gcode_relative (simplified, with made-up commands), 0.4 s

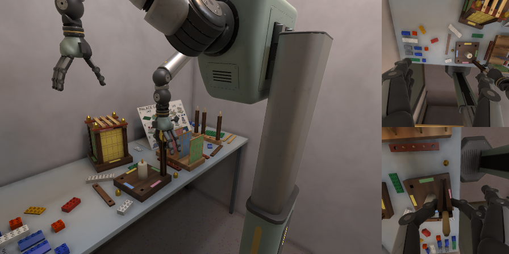R 387 38 198, -5 3 -100, -100 -1 5, 15, tips 0 -19 143, 23 77 145, 0 14 144, -23 77 145. L 503 314 497, 1 0 -100, 0 -100 0, 126, tips 0 76 145, 23 -74 147, 0 -74 147, -23 -74 147. Base. Camera -227 610 604, 58 -74 -34, -77 -63 4

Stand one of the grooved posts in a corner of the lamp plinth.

T1 G91 G1 X0.1 Y0.0 Z0.3 A0.1 B-0.5 C0.0 S17.5
T1 M100 (thumb) 0.0 -15.1 6.0
T1 M100 (middle) 0.0 22.0 10.5
T2 G91 G1 X-0.4 Y-0.1 Z0.2
